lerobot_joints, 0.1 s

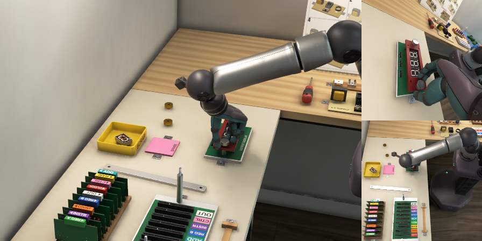R joints -55 45 -32 72 -2 96 137, 480 218 54, 0 1 -100, -36 -93 -1, 33, tips 15 22 125, 23 70 125, 6 70 125, -10 42 59, -22 40 53. Torso joints 544. Base. Camera 2 1535 898, 37 -79 -49, -90 -43 2
{"j1.pos": -54.5, "j2.pos": 44.9, "j3.pos": -31.5, "j4.pos": 72.2, "j5.pos": -2.3, "j6.pos": 95.7, "j7.pos": 136.9, "grip.pos": 35, "thumb_x.pos": 15.3, "thumb_y.pos": 22.3, "thumb_z.pos": 124.6, "index_x.pos": 23.2, "index_y.pos": 70.5, "index_z.pos": 125.2, "middle_x.pos": 6.1, "middle_y.pos": 70.5, "middle_z.pos": 125.2, "ring_x.pos": -10.3, "ring_y.pos": 41.5, "ring_z.pos": 58.5, "little_x.pos": -21.7, "little_y.pos": 40.5, "little_z.pos": 52.9, "t1.pos": 544.1, "forward.pos": 0.0, "left.pos": 0.0, "turn_left.pos": 0.0}

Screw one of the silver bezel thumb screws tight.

{"j1.pos": -60.7, "j2.pos": 36.3, "j3.pos": -29.3, "j4.pos": 85.8, "j5.pos": -18.0, "j6.pos": 76.6, "j7.pos": 117.8, "grip.pos": 38, "thumb_x.pos": 14.3, "thumb_y.pos": 22.3, "thumb_z.pos": 124.6, "index_x.pos": 23.2, "index_y.pos": 71.5, "index_z.pos": 125.1, "middle_x.pos": 6.1, "middle_y.pos": 75.2, "middle_z.pos": 124.4, "ring_x.pos": -10.4, "ring_y.pos": 40.5, "ring_z.pos": 63.6, "little_x.pos": -21.7, "little_y.pos": 40.5, "little_z.pos": 56.9, "t1.pos": 544.1, "forward.pos": 0.1, "left.pos": 0.2, "turn_left.pos": 0.0}
